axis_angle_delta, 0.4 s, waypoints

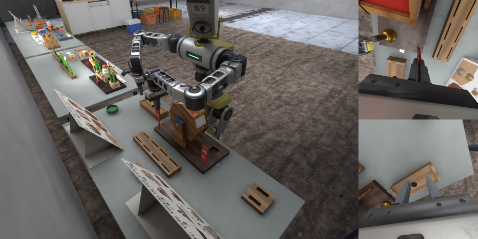R 300 -290 152, 0 0 -100, -34 -94 0, 40. L 344 -40 174, 0 1 -100, 100 -2 0, 3. Base. Camera 818 706 800, -50 -59 -63, -76 65 -1

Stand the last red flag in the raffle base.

right position: 0.0 0.0 0.0
left position: 0.0 -0.1 -1.0; gripper: 0.0
base: 0.0 0.0 0.0
